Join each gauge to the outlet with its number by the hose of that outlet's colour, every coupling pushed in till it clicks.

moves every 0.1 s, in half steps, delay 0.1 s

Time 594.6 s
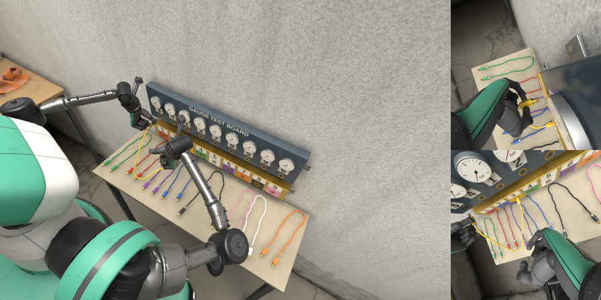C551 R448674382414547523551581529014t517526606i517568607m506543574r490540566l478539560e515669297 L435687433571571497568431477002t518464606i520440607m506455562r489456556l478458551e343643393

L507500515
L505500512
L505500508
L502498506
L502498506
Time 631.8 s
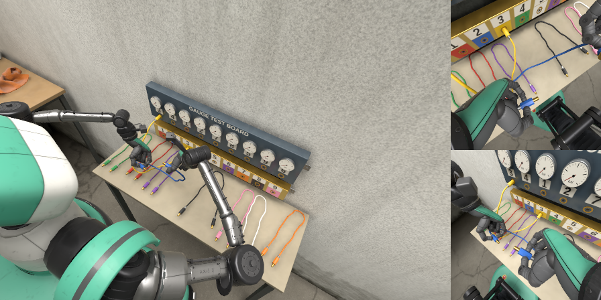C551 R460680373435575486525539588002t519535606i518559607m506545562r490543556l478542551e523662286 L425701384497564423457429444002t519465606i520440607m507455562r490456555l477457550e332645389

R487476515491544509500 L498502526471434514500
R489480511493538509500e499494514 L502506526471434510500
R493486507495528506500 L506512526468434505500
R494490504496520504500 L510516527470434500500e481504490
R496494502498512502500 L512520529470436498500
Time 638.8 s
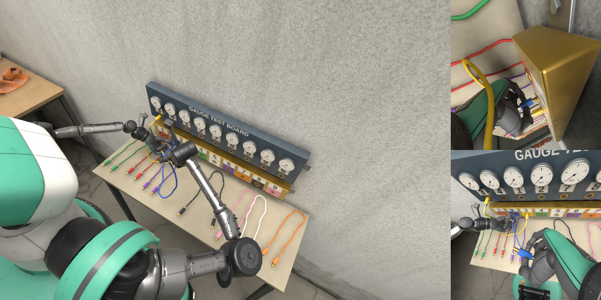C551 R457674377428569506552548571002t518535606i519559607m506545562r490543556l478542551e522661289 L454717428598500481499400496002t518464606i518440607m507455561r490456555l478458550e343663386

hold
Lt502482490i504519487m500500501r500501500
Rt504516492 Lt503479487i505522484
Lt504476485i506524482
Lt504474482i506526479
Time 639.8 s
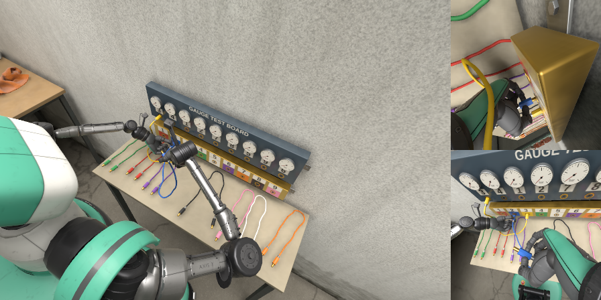C551 R457674377428569506552548571002t518535606i519559607m506545562r490543556l478542551e522661289 L454717429598500481499400496000t517462604i518438607m507455562r490457556l478458550e344663386

L509494515
L510492519t507474481
L510492521
L510490523e515490509
L510488525t507473479i508531477e515490509
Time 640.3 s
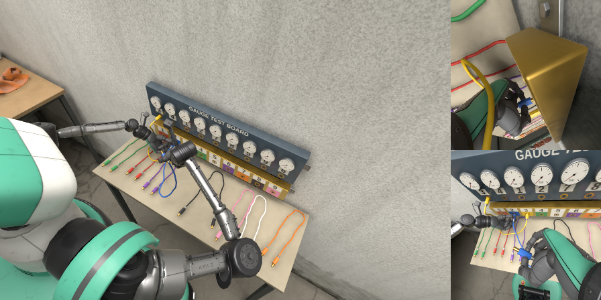C551 R456674376428569507552548571002t518535606i519559607m506545562r490543556l478542551e522662289 L455717430598500481500400496000t515461604i518437606m507455562r490457556l478458550e347663387

R502502504498500500500 L510488525
hold
hold
hold
L510490523
L510490525
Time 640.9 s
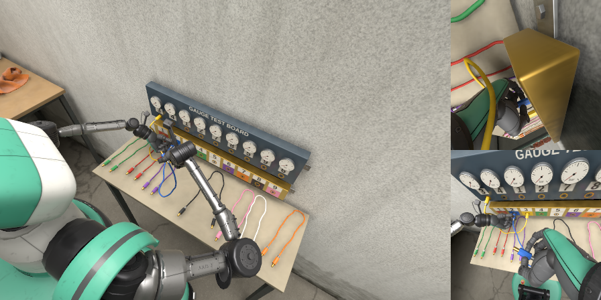C551 R456674376428569506552548571002t518535606i519559607m506545562r490543556l478542551e522662289 L456716431598501481500400497000t513459603i518436606m507455562r490457556l478458550e347663387

L510490527
L510488527
L510488527
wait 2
Rt504516491 L512488529
L513488531
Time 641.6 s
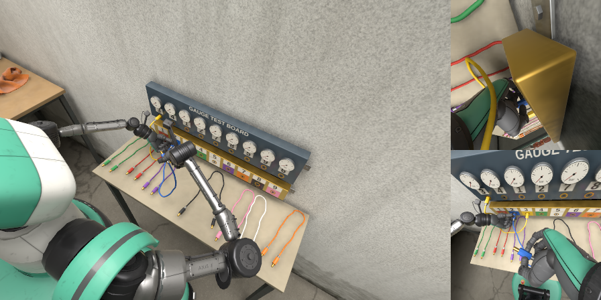C551 R456674376428569506552548571002t519535606i519559607m506545562r490543556l478542551e522662289 L456716431598501481500400497000t512459602i518435607m507454562r490457556l478458550e348663387

L513486531
L513486533
hold
hold
hold
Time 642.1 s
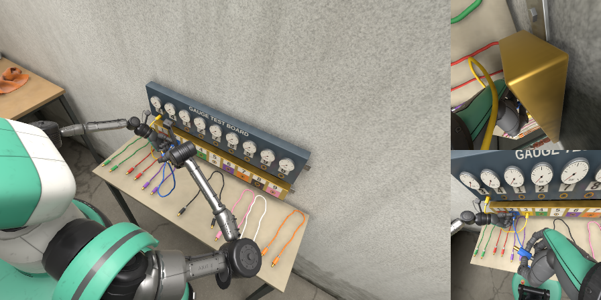C551 R456674376428569506552548571002t520535606i519559607m506545562r490543556l478542551e522662289 L457716432598501481500400497000t512458602i518435607m507454562r490457556l478458550e349663388

hold
hold
hold
L510482525
L510478527
L506480528
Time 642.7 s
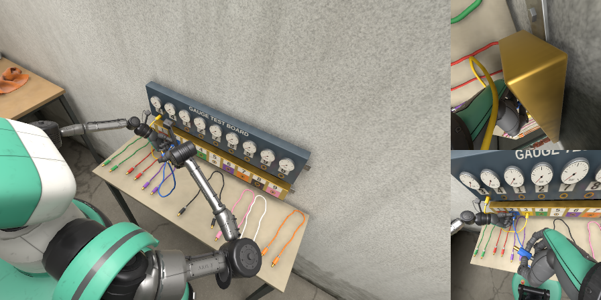C551 R456674376428569506552548571002t520535606i519559607m506545562r490543556l478542551e522662289 L457716432598501481500400497000t512458602i518434607m507454562r490457556l478458550e349663388

L504484530t510477481i508534476
L502490528
L504496524
L504498522
L506500520
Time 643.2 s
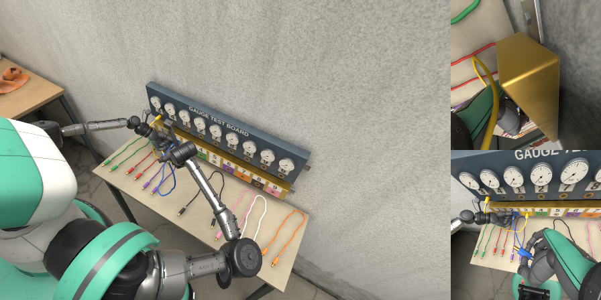C551 R456674376428569506552548571002t520535606i519559607m506545562r490543556l478542551e522662289 L457715433598500481500400497000t513458603i517434607m507454562r490457556l478458550e349663388

L509500517
L511498517
L513496515
L513492515
L513488517
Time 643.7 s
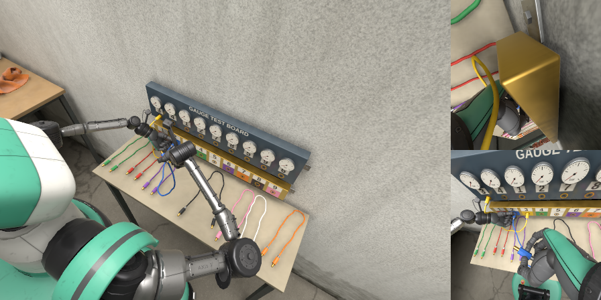C551 R456674376428569506552548571002t520535606i519559607m506545562r490543556l478542551e522662289 L457715433598501481500400497000t513458602i517434607m507454562r490457556l478458550e349663388

L511486517
R504500504 L508484519
L506484520
L506488520
L508492519
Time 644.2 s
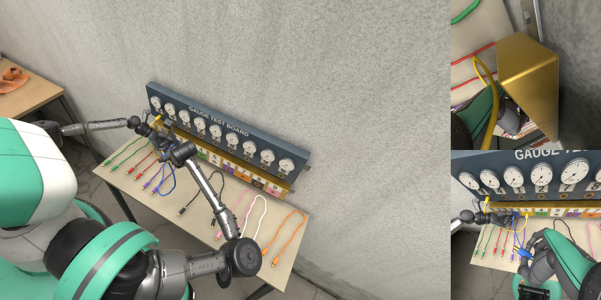C551 R457674376428569506552548571002t520535606i519559607m506545562r490543556l478542551e522662289 L457715433598501481500400497000t513458602i517434607m507454562r490457556l478458550e349663388

hold
hold
hold
L503496512t507482487i506528484
L500498502t503493496i502511496
L496502496t499500500i500500501
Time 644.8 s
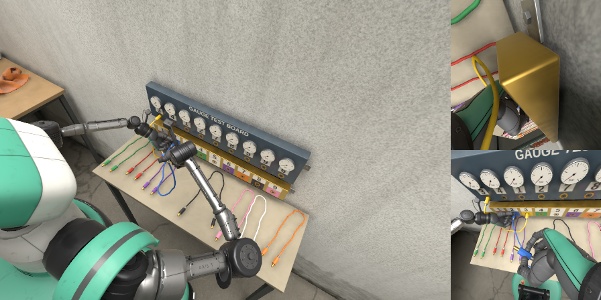C551 R457674376428569506552548571002t520535606i519559607m506545562r490543556l478542551e522661289 L457716433598500482500400496000t514459603i517435607m507454562r490457556l478458550e348663387

L495502490t499501500i500499500
L495504488t500501499i500498499
Lt500501499i500498499
Lt500506500i499495499m500500502r500501502l500501501
L498500496t501512502i499497500m500501505l500501503
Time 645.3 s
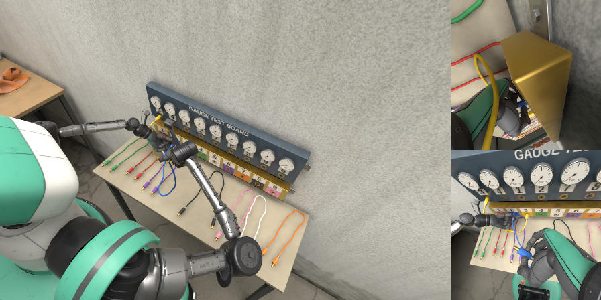C551 R457674377428569506552548571002t520535606i519559607m506545562r490543556l478542551e522662289 L456716431598500481499400496006t513463603i517430607m507455563r490457556l478458551e346663387

L485498489t503514503i500500501m500501506r500502506l501503504
L468496477t503507502i500503500m500500506r500501504l501502505
L449492460502504502500i500503500m500500506
L437484447504510504500m500501505r500500502e427470486
L428472436509518507500l500500502
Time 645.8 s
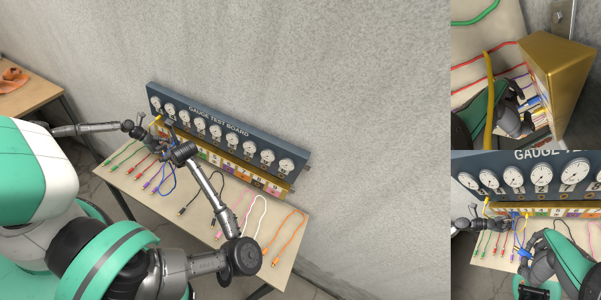C551 R457674377428569506552548571002t520535606i519559607m506545562r490543556l478542551e522662289 L448715425598501480500400495016t517475606i517432607m507456572r490459561l479461556e334660385

L430458432513528509500r500500502
L444444430517538513500r500500502l500500502
L464432433519546514500r500500502
L487426435523552514500r500500502l501500502
L505424437525554512500
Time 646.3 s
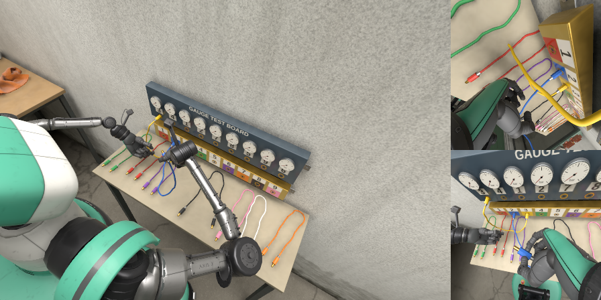C551 R457674377428569506552548571002t520535606i519559607m506545562r490543556l478542551e522662289 L433702405585517450507403477015t517474606i517432607m507457574r490459565l478461559e321649382

L521424436527552508500r500501501
L532424431527550506500
L542428430526548504500e536478527
L547434432524544502500
L547442438522538500500
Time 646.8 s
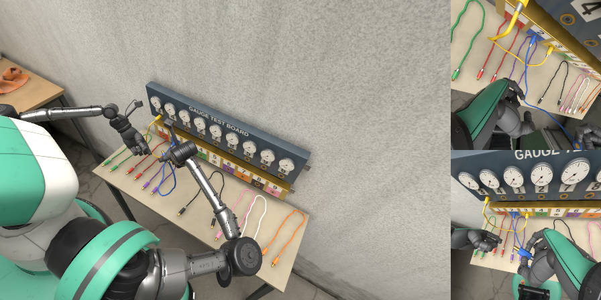C551 R457674377428569506552548571002t520535606i519559607m506545562r490543556l478542551e522662289 L440684387557536426496411454015t517474606i517432607m507457574r490460566l479461560e329643387

L543450442518532499500
L540458451516526497500
L535466459512522497500
L527474468510518497500
L520480476506512498500
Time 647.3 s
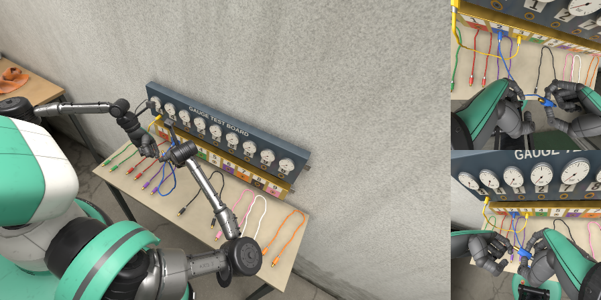C551 R457674377428569506552548571002t520535606i519559607m506545562r490543556l478542551e522662289 L448675375540546420483418445015t517474606i517432607m507457574r490460566l479461560e339641392

L511488487504506498500
hold
hold
hold
Rt502516492 B500503500
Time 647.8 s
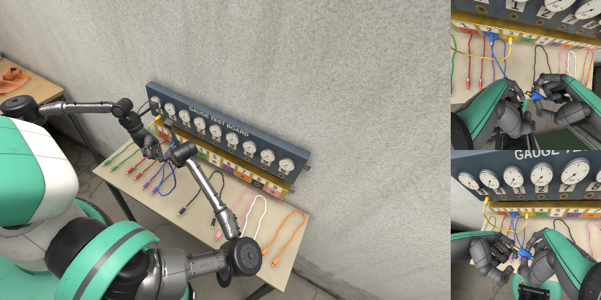C551 R457674377428569506552548571002t520535606i519559607m506545562r490543556l478542551e522662289 L450673373538547420481419444015t517474606i517432607m507457574r490460566l479461560e341641393

B500509499
L498500500 B499520499
B499530498
B499540498
B499547497
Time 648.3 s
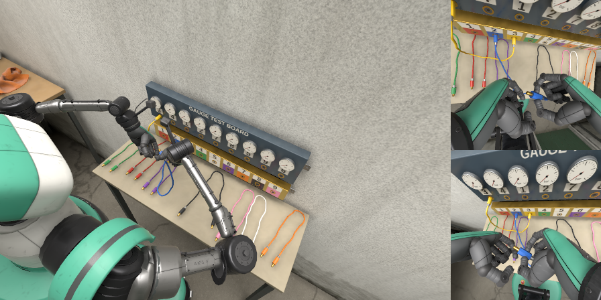C551 R450674380427568507552548571002t520535606i519559607m506545562r490543556l478542551e512662294 L443674376537547420481419444015t517474606i517432607m507457574r490460566l479461560e331641398

B499553496
B499556496
B498557496
B498556496
B499553496
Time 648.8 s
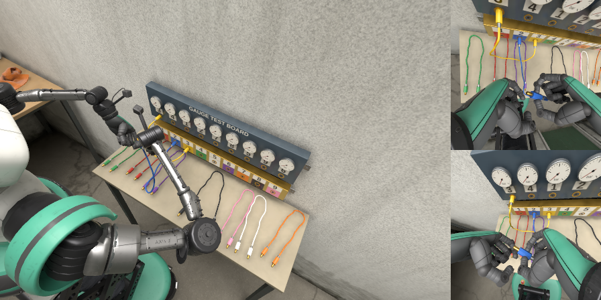C551 R423674394428569507553548570002t520535606i519559607m506545562r490543556l478542551e487662305 L416674390537546419480419444015t517474606i517432607m507457574r490460566l479461560e307641412

B499548497
B499541498
B499533498
B499523498
B499512499
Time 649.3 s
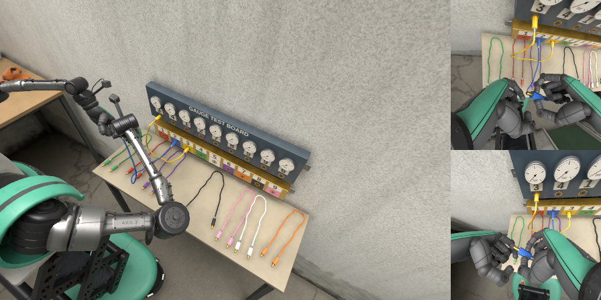C551 R406674403428569508554548569002t520535606i519559607m506545562r490543556l478542551e469662313 L399674399536546419479419445015t517474606i517432607m507457574r490460566l479461560e291641422

hold
hold
hold
hold
hold
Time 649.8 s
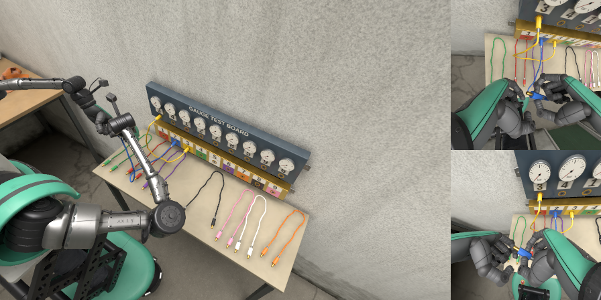C551 R406674403428569508554548569002t520535606i519559607m506545562r490543556l478542551e469662314 L399674399536547419479419444015t517474606i517432607m507457574r490460566l479461560e290641422

hold
hold
hold
hold
hold
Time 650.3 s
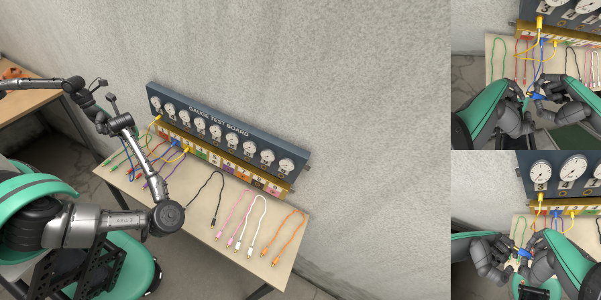C551 R406674403428569508554548569002t520535606i519559607m506545562r490543556l478542551e469662314 L398674399536547419479419445015t517474606i517432607m507457574r490460566l479461560e290641422

hold
R516498495500506498500 L502500504500490500500
R535498487500514496500 L507498509500480500500
R554498479500522494500 L511498515500472500500
R568496474497528492500 L513498517500468500500
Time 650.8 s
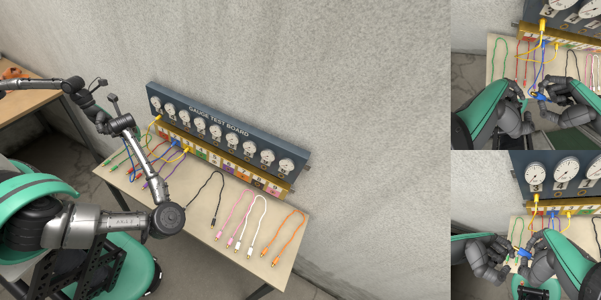C551 R410674401430570512559547566002t520535606i519559607m506545562r490543556l478542551e470660309 L399674401543546423485419443015t517474606i517432607m507457574r490460566l479461560e289641422

R584494473497536490500 L513500517500466500500
R594496470495544490500 L511498517500468498500
R600496468493548489500 L509498513500474498500
R602494470493550489500t502515493i502485490 L507498509500482500500
R598494472491552489500t503519490i503482488 L502500506500490500500
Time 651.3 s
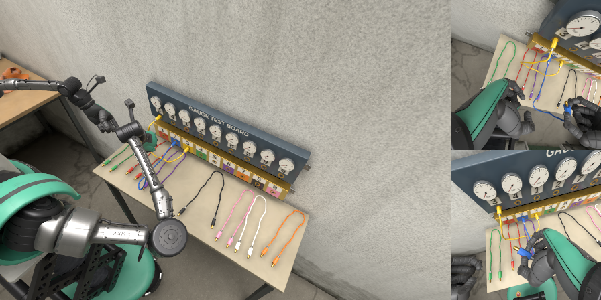C551 R434673394444576533582543538002t520535606i519559607m506545562r490543556l478542551e474653294 L403674405562546436500419441015t517474606i517432607m507457574r490460566l479461560e288640422

R596494476491554489500 L500500502
R591494482489556489500
R585498487487558489500t503522487i505480485e503490516
R578504496485558491500t503525484i506477483
R570512502485556491500t503528481i506475480
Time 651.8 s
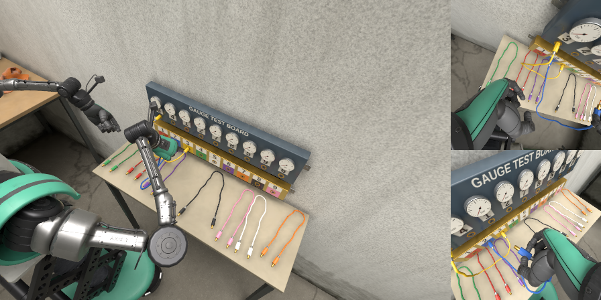C551 R460673389474584547592536485002t520535606i518559607m506545562r490543556l478542551e475649294 L403674406564546438501419441015t517474606i517432607m507457574r490460566l479461560e288640422

R559526513487548493500t504530479i507473477
R548540522490540495500t504531477i508472475
R536548525492528497500t504530478
R526548526496518498500
R518542521t503527480
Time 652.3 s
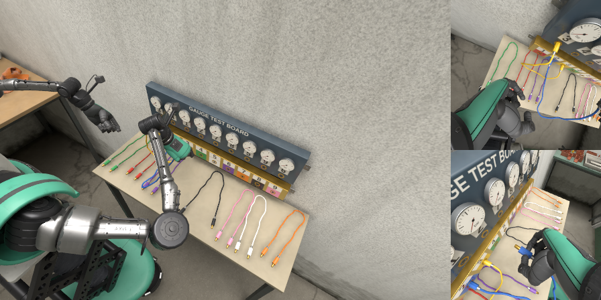C551 R473681393491589546584531455000t520538605i518562606m506545562r490543556l478542551e473654304 L403674406564546438501419441015t517474606i517432607m507457574r490460566l479461560e288640422

R511534515
R505520510500500500500t503526482i508470476
Rt503522486i507473480m500500499r499501499l500501499
Rt502518489i506475483m500501498r499501498
Rt502515492i505479487l500501499
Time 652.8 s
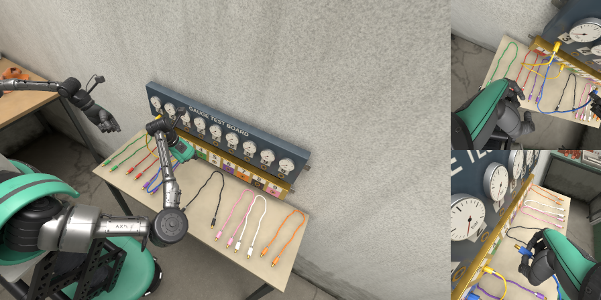C551 R475687396492589546583531453000t520538605i518561606m506545562r490543555l478542550e472656306 L403674406564546438501419441015t517474606i517432607m507457574r490460566l479461560e288640422

Rt501511495i504482490
Rt501513494m500499501
hold
Rt501515492r500500501l501499501
hold
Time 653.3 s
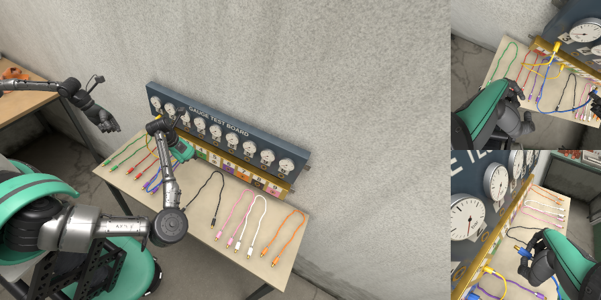C551 R475687396492589546583531453002t520535607i518560607m506545562r490544555l478542550e472656306 L403674406564546438501419441015t517474606i517432607m507457574r490460566l479461560e288640422

R505498510498498500500
R514498527494494502500
R519496541492490505500
R522496544492488505500
R521496540492488503500t501516491i504483489m500500501
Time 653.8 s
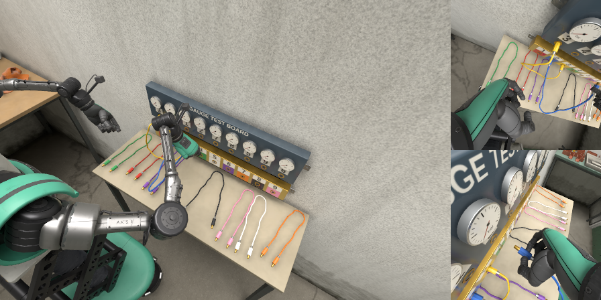C551 R478687403487590541585531457002t520535607i518560607m506545562r490544555l478542550e471656312 L403674406564546438501419441015t517474606i517432607m507457574r490460566l479461560e288640422

R519496537492490503500t502520488i505480486
R515496531494492502500
R512498525t501515492i504484490
R509498517
R507498511
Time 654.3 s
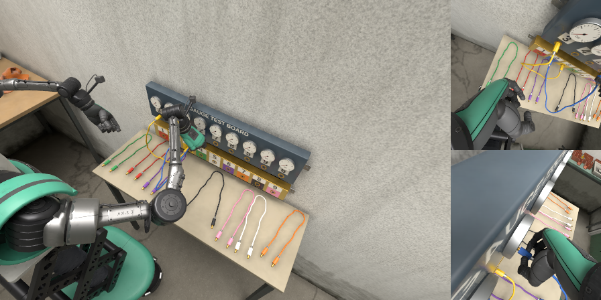C551 R482686410483592536586531461002t520535606i518560607m506545562r490544555l478542550e470655320 L403674406564546438501419441015t517474606i517432607m507457574r490460566l479461560e288640422

R505498508
R504500506
R502500506
R502498504e502492504
R502498504
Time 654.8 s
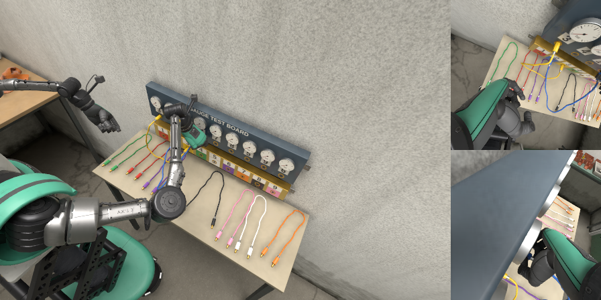C551 R483686412483592536587531461002t520535606i518560607m506545562r490544555l478542550e469654322 L403674406564546438501419441015t517474606i517432607m507457574r490460566l479461560e288640422

hold
hold
Rt501518490i504481488
Rt502522487i505479485
R500500504t503526483i506475481l500500501
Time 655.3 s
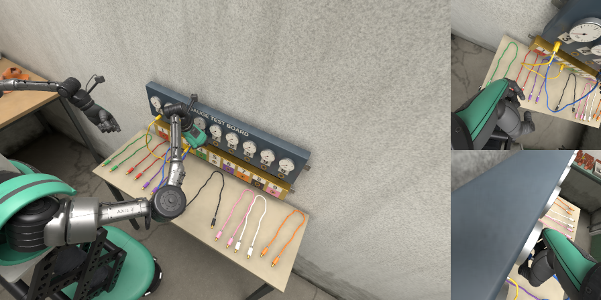C551 R483686412484592536586531461002t519536606i518560607m506545562r490544555l478542550e469653322 L403674406564546438501419441015t517474606i517432607m507457574r490460566l479461560e288640422

R503498508t504528480i507473478
R503498512t505531477i508472475
R503496516t505530477
R504496520t505529479l501500500
R504498520t505527480
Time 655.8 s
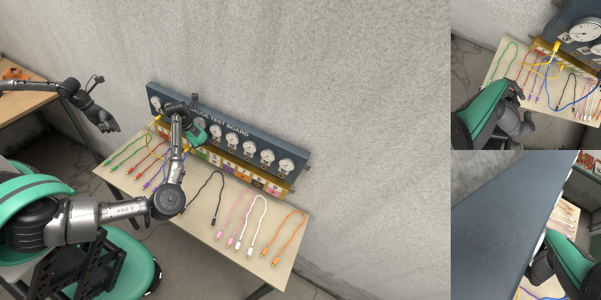C551 R484686414483592536586531460000t517539604i518562606m506545562r490544555l478542551e469653324 L403673406564546438501419441015t517474606i517432607m507457574r490460566l479461560e288640422

R504496522
R504496526
R506496528t506527478i507469478
hold
hold
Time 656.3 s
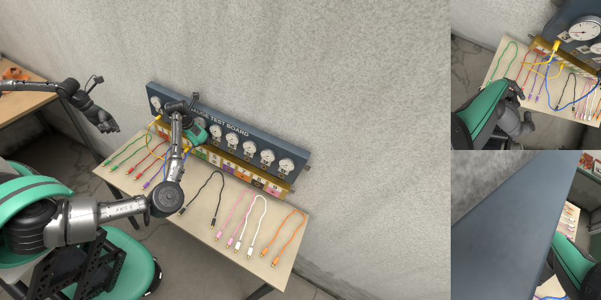C551 R484686415484592536586531459000t514541603i518564606m506545562r490544555l478542551e468653326 L403673405564546438501420441015t517474606i517432607m507457574r490460566l479461560e288640422

hold
R504496520
R504496522
R504496524
R504496526
R506494528
R506494528 L503502508
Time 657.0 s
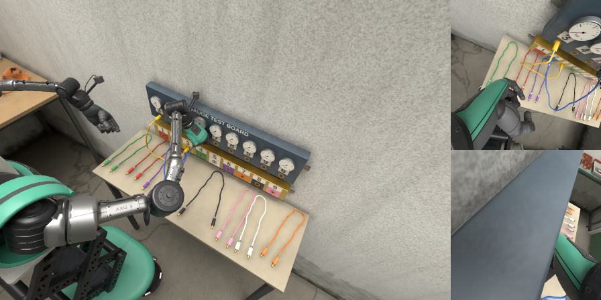C551 R484686416484592536586531459000t512542603i518565607m506545562r490544555l478542551e468653326 L403673405564546438501420441015t517474606i517432607m507457574r490460566l479461560e288640422

Rt510524481i508466477
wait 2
R500494526
R496492526
R498490526
R502488524
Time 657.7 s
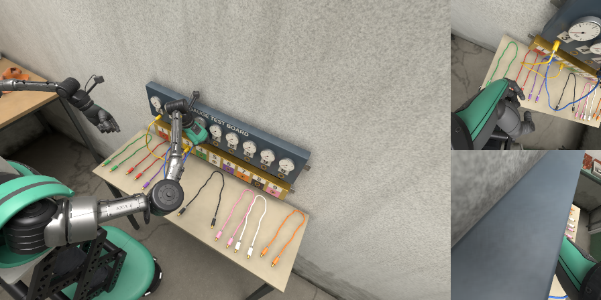C551 R484686416484592536586531459000t513542603i517566607m506545563r490544555l478542551e467653327 L403673405564546438501420441015t517474606i517432607m507457574r490460566l479461560e288640422

R506488522
R510490519
R509494517
R509498517t509524480i508465475
R507502517
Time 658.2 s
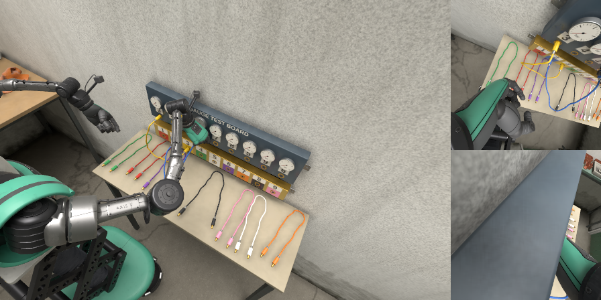C551 R485686416484592536586531459000t513542603i517566607m506545563r490544555l478542551e467653327 L403673405564546438501420441015t517474606i517432607m507457574r490460566l479461560e288640422

R506504520
R502504522
R500502522
R498500522
R496496522
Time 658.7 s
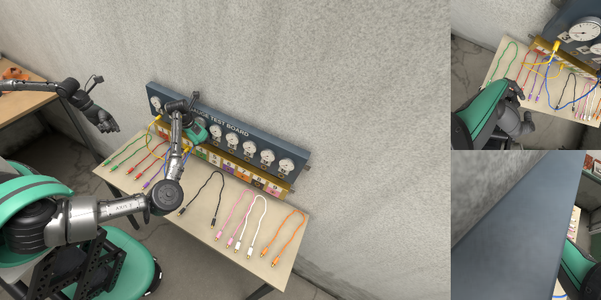C551 R485686416484592537586531459000t513542603i518566607m506545563r490544555l478542551e467653327 L403673405564546438501420441015t517474606i517432607m507457574r490460566l479461560e288640422

R496492522
R498490522
R502492520
R503494518
R503496518
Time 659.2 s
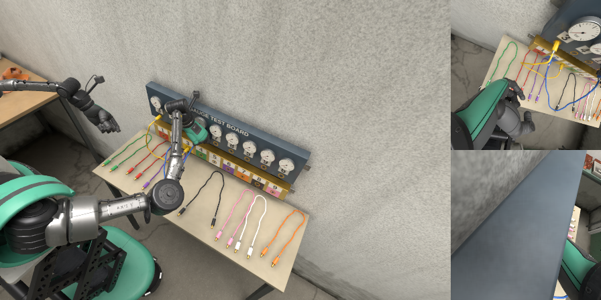C551 R484686416484592536586531459000t513543603i517567607m506545563r490544555l478542551e467653327 L403673405564546438501420441015t517474606i517432607m507457574r490460566l479461560e288640422

hold
hold
R501498512
R500502504
R498506496
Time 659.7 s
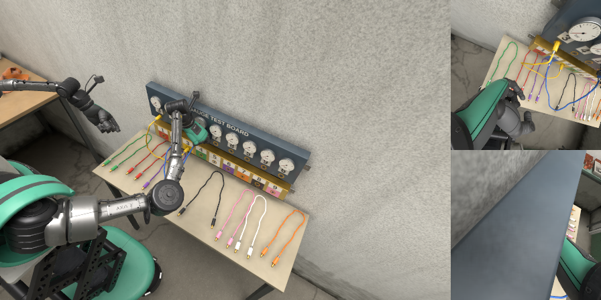C551 R484686416484592537586531460000t514543603i518566607m506545563r490544555l478542551e468653326 L403673406564546438501419441015t517474606i517432607m507457574r490460566l479461560e288640422

R497508492
R497508492
hold
hold
hold
R500500496
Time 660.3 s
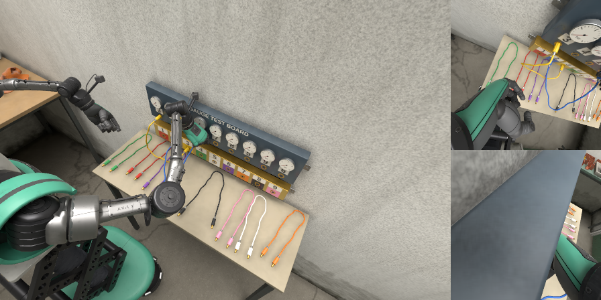C551 R484687416484592537587531461000t516542603i518566606m506545563r490544555l478542551e468654325 L403674406564546438501419441015t517474606i517432607m507457574r490460566l479461560e288640422

R502496494
R503492494
R503488494
hold
hold
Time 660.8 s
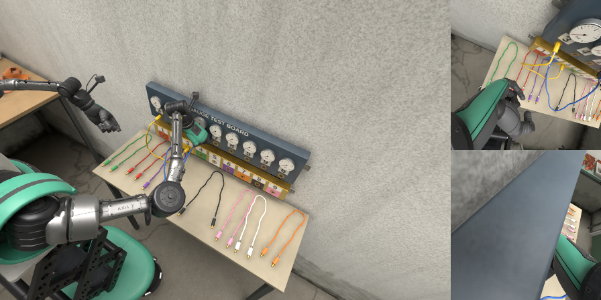C551 R484686415483592536587531461000t516542603i518566607m506545563r490544555l478542551e468653325 L403674406564546438501419441015t517474606i517432607m507457574r490460566l479461560e288640422

R503492494
hold
R503492492t505519485i505472484
R503496490506508496500t502507496i502489496
R503498488509514493500t500500499i500501500
R501502488513518493500t500500499e506504479
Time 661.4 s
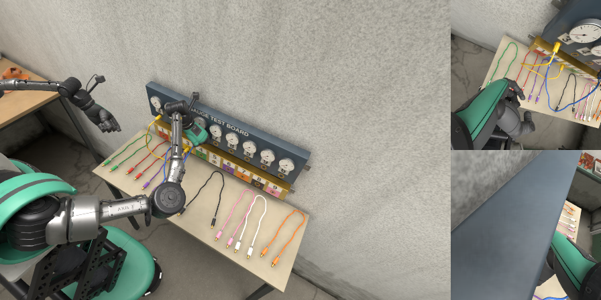C551 R485686415487591540585531458001t516539605i519565608m506545563r490544555l478542551e469654323 L404674406564546438501419441015t517474606i517432607m507457574r490460566l479461560e288640422

R501504488513518493500t499500499i499503499
R501506490t500499499i500503499
R499506492t500494500i499505500m500499502r500499501l500499501
R499504492t500488501i499503500m500499505r501497503
R497502490t501487502i499500501m500500506r500497506l501498505
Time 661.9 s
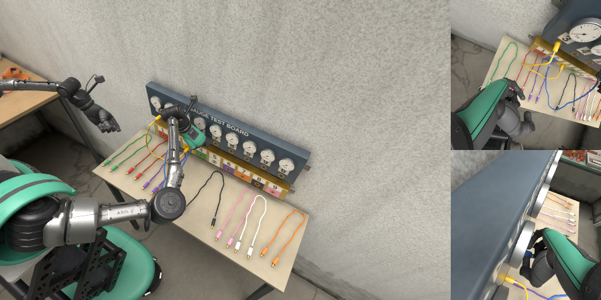C551 R485687413493589546583531453011t516532605i517571607m506544565r490542557l478541551e469655320 L404674406564546438501419441015t517474606i517432607m507457574r490460566l479461560e288640422

R495498486t501493502i500498501m500500506r500499504l501499504
R491498483t501499501i500497500m500500506r500500503l501499506
R489500483m500499505r500500502
R491500485r500500502l501499503
R495498490r500500502l500500502
